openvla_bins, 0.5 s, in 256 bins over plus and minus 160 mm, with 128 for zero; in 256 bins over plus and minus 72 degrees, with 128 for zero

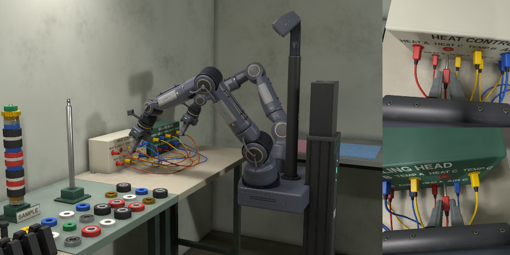R -51 30 2467, -45 82 37, 45 -15 88, 13. L -264 98 2050, -45 82 35, 45 -13 88, 13. Base. Camera 526, 0 -99 -16

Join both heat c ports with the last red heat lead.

120 128 132 128 128 128 0 121 127 132 129 128 127 0 128 128 128
